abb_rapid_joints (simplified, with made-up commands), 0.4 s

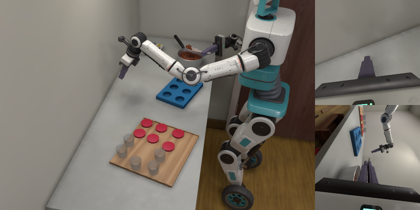R joints -21 15 15 119 -78 66 22, 384 -137 106, 50 87 -4, 15 -4 99, 3. L joints 67 27 -29 58 -141 91 5, 700 339 150, 42 -2 -91, -5 -100 0, 0. Torso joints 361. Base. Camera 5 1566 1091, 29 -72 -63, -93 -38 1
T_ROB_R: MoveAbsJ [-21.4,15.1,14.9,119.2,-77.9,66.4,21.6], v10, fine, tool0;
T_ROB_R: g_MoveTo 3.4;
T_ROB_L: MoveAbsJ [66.9,26.7,-29.2,58.3,-140.6,90.5,5.3], v10, fine, tool0;
T_ROB_L: g_MoveTo 0.0;
Set_torso [360.5];
Set_base [0.0,0.0,0.0];

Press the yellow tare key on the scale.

T_ROB_R: MoveAbsJ [-21.3,14.2,14.6,117.8,-77.2,67.1,16.1], v20, fine, tool0;
T_ROB_R: g_MoveTo 0.0;
